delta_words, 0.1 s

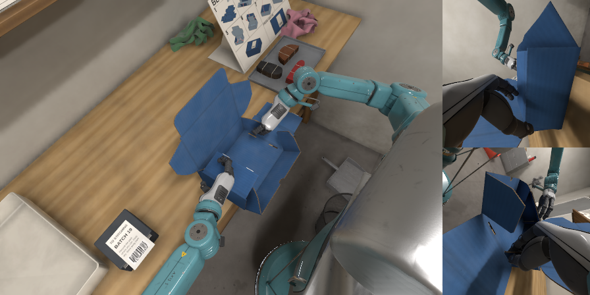R 71 744 489, -43 88 20, -57 -9 -82, 0, tips 13 40 123, 22 50 125, 4 54 124. L -78 689 306, -36 60 71, -70 33 -63, 68, tips 15 -6 125, 21 -89 126, 4 -88 125. Base. Camera 1628, -7 87 49, 100 8 0

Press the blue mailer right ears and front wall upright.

R left 1 down 6 away 1 tipaway 0t507528486i497482490m500490495 L left 2 up 1 tipaway 0 close 1i501501500 B500500500
